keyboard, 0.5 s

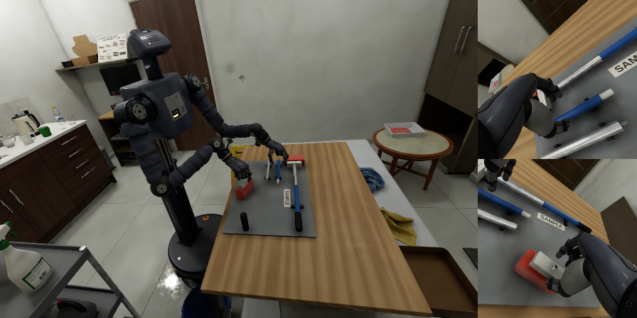R -72 659 899, 3 100 -2, 90 -4 -44, 26, tips 16 20 124, 14 77 125, 6 44 68, -10 42 60, -22 40 54. L 121 671 1032, 0 100 0, -99 0 17, 42, tips 15 -18 124, 24 -75 125, 6 -76 125, -10 -40 67, -21 -39 60. Base. Camera 1583, -7 51 86, 99 14 0

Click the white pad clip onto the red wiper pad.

R> d7 r11 w11 index 1 -2 0 middle 0 -1 4 ring 0 -2 5 little 1 -2 4
